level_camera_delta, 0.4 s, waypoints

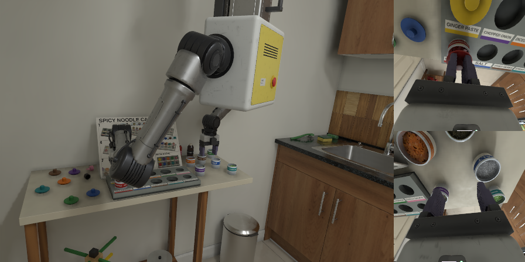R 95 438 1293, 0 100 0, 88 0 47, 68. L -285 448 981, 0 100 0, 88 0 47, 14. Base. Camera 537, 2 24 97, 100 -8 0

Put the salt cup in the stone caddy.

R551522541500500499500 L500500500500500500495 B500500500
